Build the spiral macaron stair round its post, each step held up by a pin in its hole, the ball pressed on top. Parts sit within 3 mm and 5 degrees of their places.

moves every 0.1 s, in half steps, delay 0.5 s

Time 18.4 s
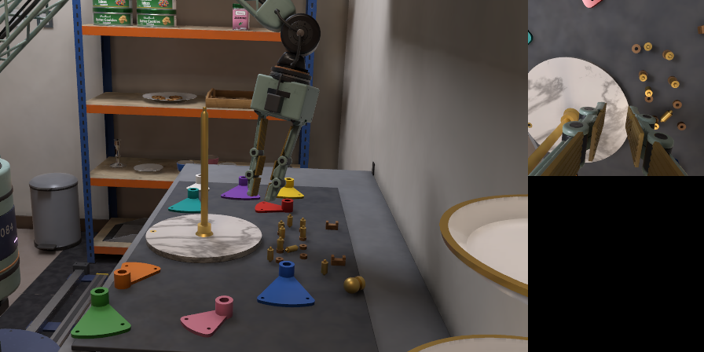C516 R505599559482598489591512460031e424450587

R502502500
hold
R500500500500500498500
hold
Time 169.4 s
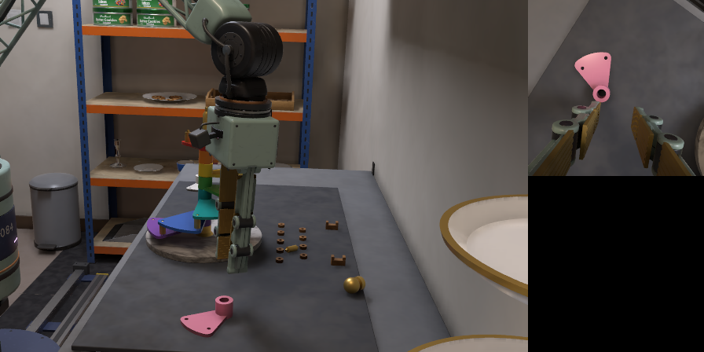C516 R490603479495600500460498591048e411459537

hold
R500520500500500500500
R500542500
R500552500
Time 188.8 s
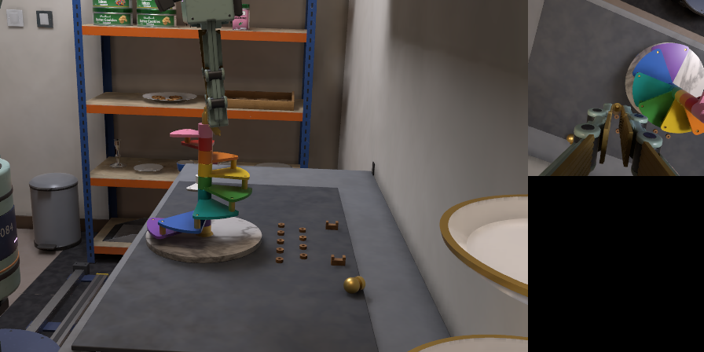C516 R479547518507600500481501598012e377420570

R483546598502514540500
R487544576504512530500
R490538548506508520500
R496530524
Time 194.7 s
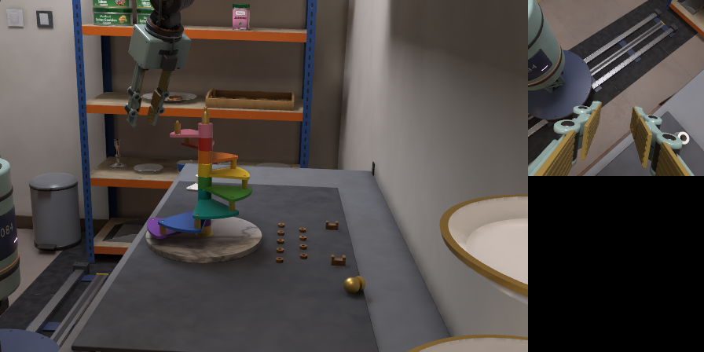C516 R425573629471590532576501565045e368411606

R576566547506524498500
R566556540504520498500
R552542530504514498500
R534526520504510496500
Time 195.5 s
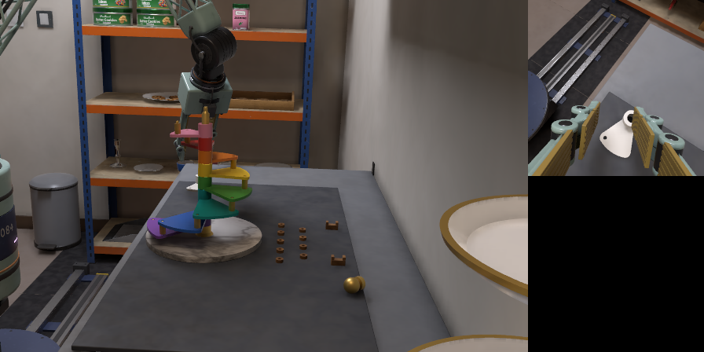C516 R454601650479587544592502540049e404431611

hold
hold
hold
R498520504
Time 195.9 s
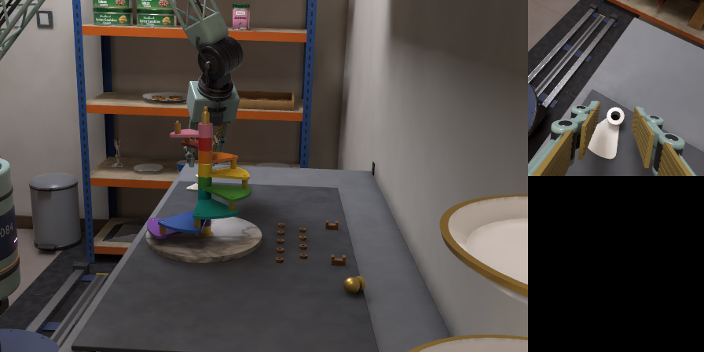C516 R459605653482586547594501535049e409434612

R496540508
R496548512
R496540510
R496534510
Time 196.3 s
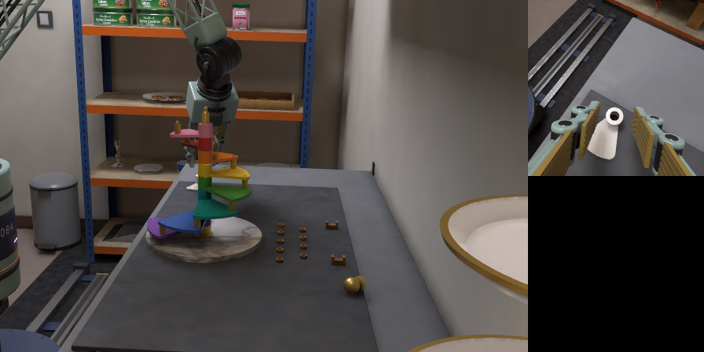C516 R459605653483586547594500535049e408434612

R498530508
R498518504
hold
hold
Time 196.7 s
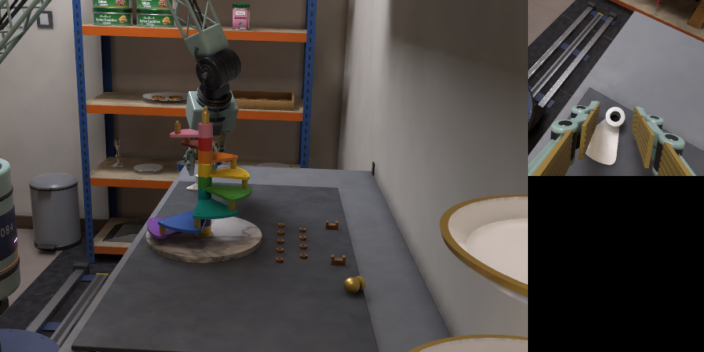C516 R458612654482586547594500535049e413437613

R500500500498500500460
R500500500500500500460
R500500502500500500460
R500500500500500500460
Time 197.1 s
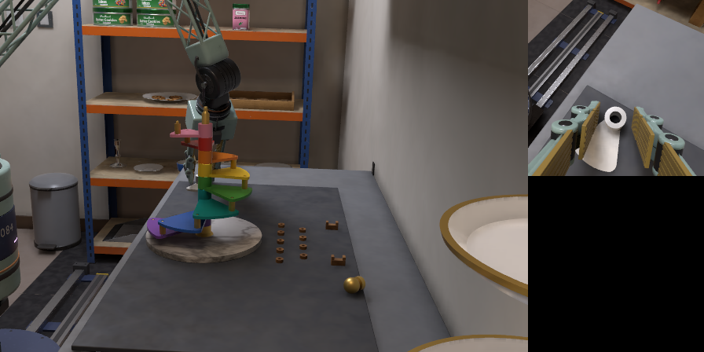C516 R458618656482586547594500535049e417441614

R500500500500500500471
hold
hold
hold
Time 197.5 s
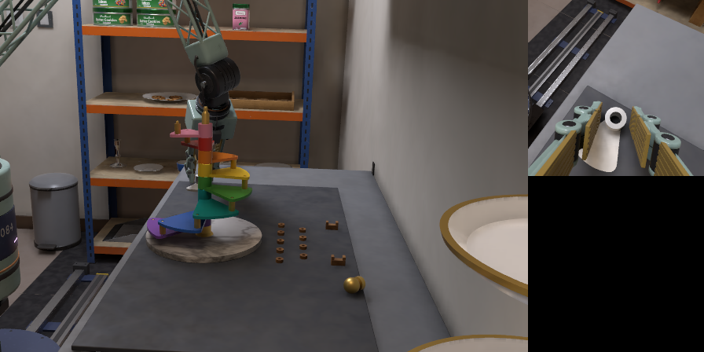C516 R458617656483587547594500535036e416441614

R500478500
R500454498
R500436488500504500500
R504436476500510500500
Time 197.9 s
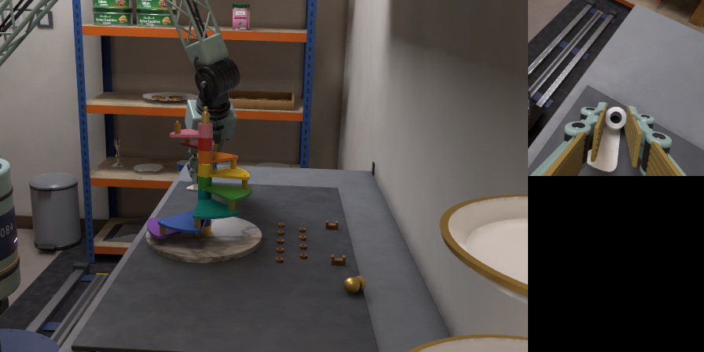C516 R458617656483587547594500535027e416441614

R506428454500518502500
R508420436500524502500
R509416424500526500500
R509418424500526500500
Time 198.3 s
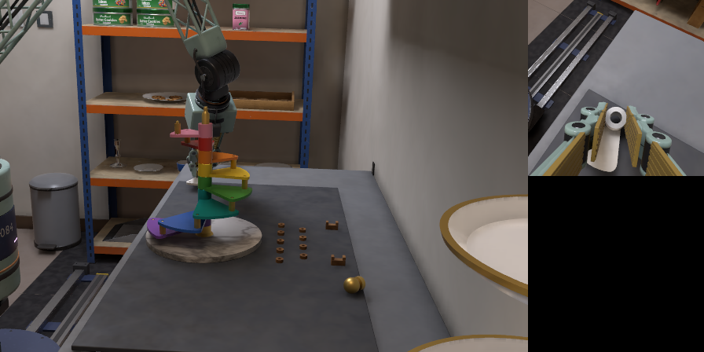C516 R458611655483587547594500534027e413438614

R509418426500528502500
R511418426500528502500
R511418426500528502500
R511418424498528502500
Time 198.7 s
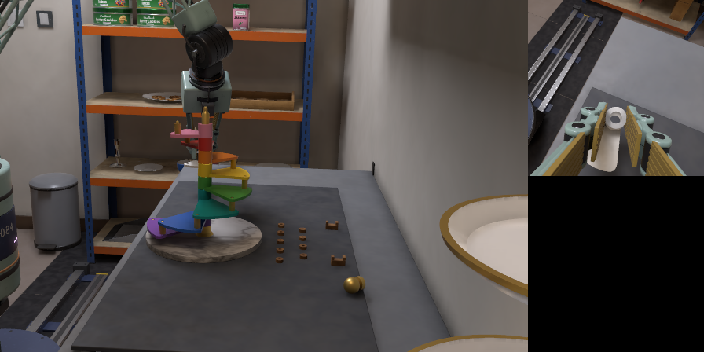C516 R459596645490587549598500520027e400428608

R509418426498528500500
R509418424498528500500
R509420422500528500500
R511422420500528502500
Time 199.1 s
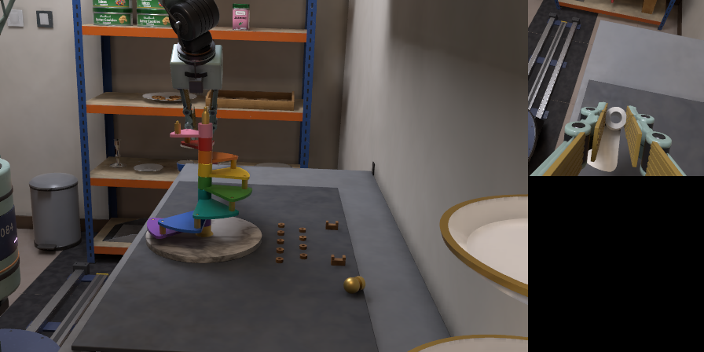C516 R461578629500586551600499500027e384419599

R513428416500530502500
R513438410498530500500
R513448402498530500500
R513458398498532500500
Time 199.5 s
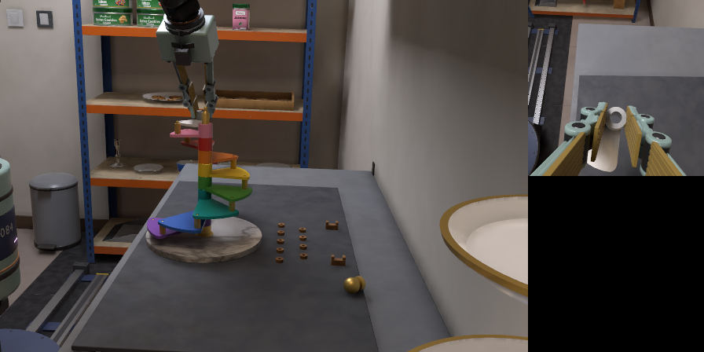C516 R463561613511586549598499479027e369412595

R515468394498532500500
R515476390498530500500
R515488388498530500500
R515496392498530500500
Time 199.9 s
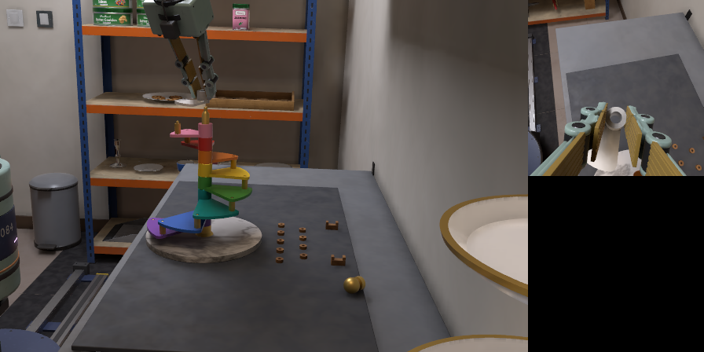C516 R465547595521586546591500459027e357408592

R513500410496526500500
R510502430496520500500
R508502454496512500500
R506502472496508500500
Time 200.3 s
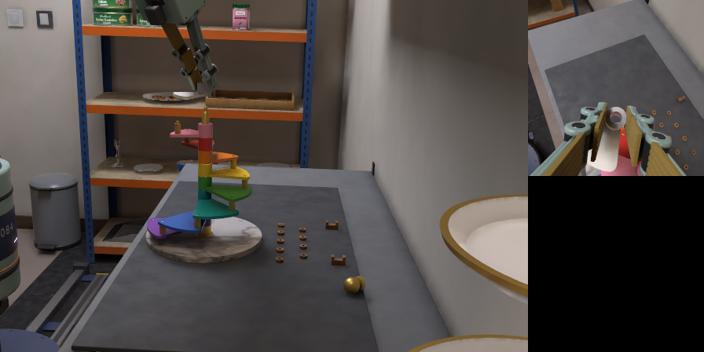C516 R468540573530586541580501440027e353407587

R504502488
hold
hold
hold
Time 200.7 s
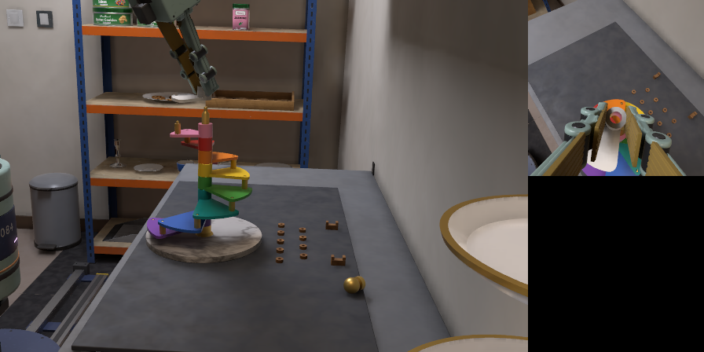C516 R470540555536586536570501428027e353409581

R500512500
R500526500502498498500
R502534500
R500532500
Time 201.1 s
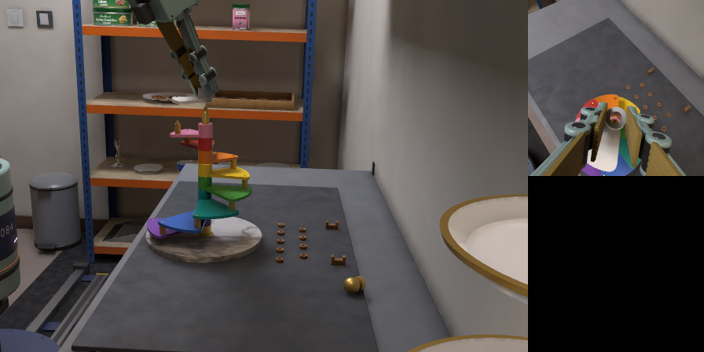C516 R471540553536587534568500427027e353409581

R498532500
R498534500
R500530500
R500520500
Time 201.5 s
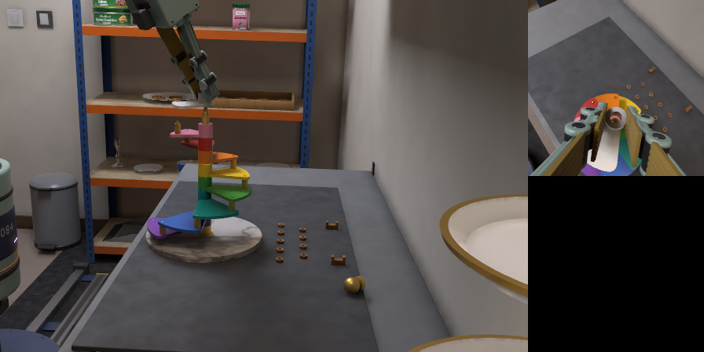C516 R471543553537586535569500427027e354409580

R498510500
R496506500498502500500
hold
hold
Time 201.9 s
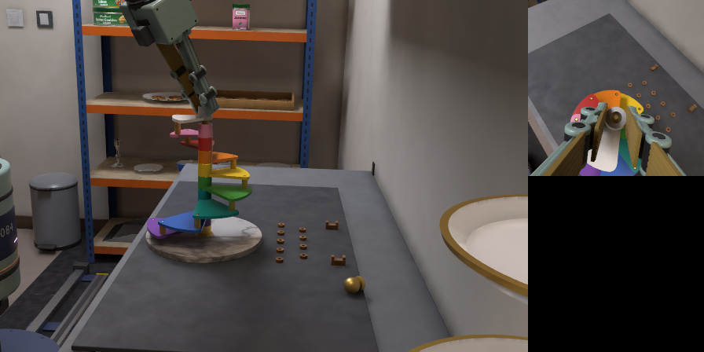C516 R470550553537586535569500427027e357411577

R500504500
hold
R500504500502500502522
hold
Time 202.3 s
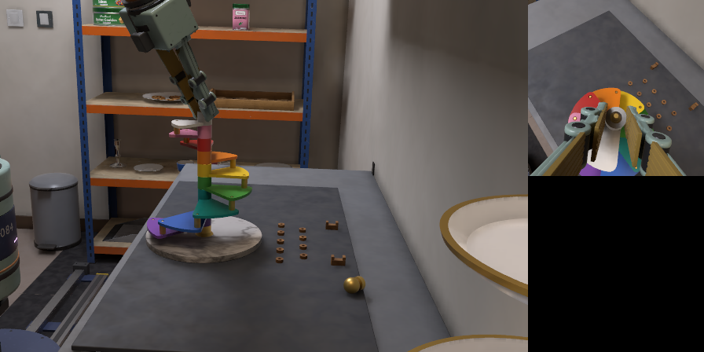C516 R470552553537586534568499427027e358411577

hold
hold
hold
hold
R486486488
